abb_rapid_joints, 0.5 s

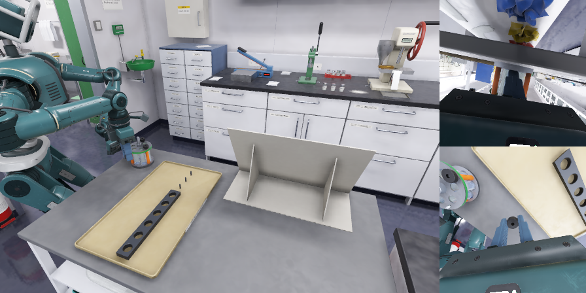R joints 90 83 -92 120 -91 89 -160, 357 -374 138, 0 -1 -100, 29 -96 1, 22. L joints 82 -3 -133 103 -19 -54 -59, 376 -175 25, 53 -75 -39, 82 57 1, 0. Torso joints 379. Base. Camera 388 -1202 592, 33 81 -49, 92 -38 -2
T_ROB_R: MoveAbsJ [90.5,83.4,-92.3,119.7,-91.0,88.7,-160.3], vmax, fine, tool0;
T_ROB_R: g_MoveTo 22.2;
T_ROB_L: MoveAbsJ [81.9,-3.4,-132.9,102.6,-18.8,-54.2,-58.7], vmax, fine, tool0;
T_ROB_L: g_MoveTo 0.0;
Set_torso [379.1];
Set_base [0.0,0.0,0.0];

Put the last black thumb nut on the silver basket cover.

T_ROB_R: MoveAbsJ [89.5,64.6,-91.0,124.8,-90.6,88.9,-160.3], vmax, fine, tool0;
T_ROB_R: g_MoveTo 17.3;
T_ROB_L: MoveAbsJ [81.4,-3.9,-133.5,101.5,-17.3,-52.8,-58.8], vmax, fine, tool0;
T_ROB_L: g_MoveTo 0.4;
Set_torso [380.0];
Set_base [0.1,0.1,0.0];
